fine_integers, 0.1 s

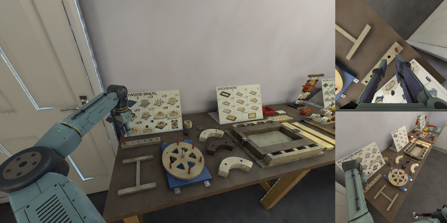R 792 104 108, 0 0 -100, 76 65 0, 22. Base. Camera 244 -19 534, 85 -19 -49, -21 -98 0
79199,10394,10774,-13208,-28497,78,2180,0,0,0

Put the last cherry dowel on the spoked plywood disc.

79742,12445,9154,-13205,-28498,-24,2180,-17,9,-1
